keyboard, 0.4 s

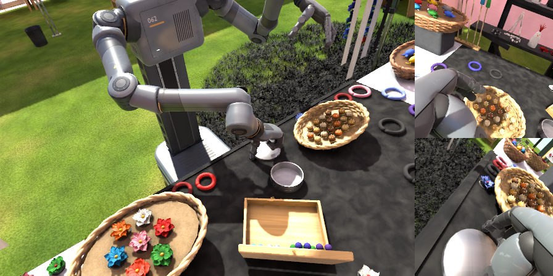R 115 650 608, 3 100 0, 89 -2 45, 71, tips 17 -13 122, 29 106 124, 6 43 75, -13 40 67. L 282 386 829, -41 65 -63, -90 -18 39, 96, tips 17 13 122, 29 -106 124, 6 -107 125, -18 -107 121. Camera 662, -9 68 72, 99 14 0

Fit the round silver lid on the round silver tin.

R> a1 f1 s1 x20 thumb 0 11 2 index -2 -12 3
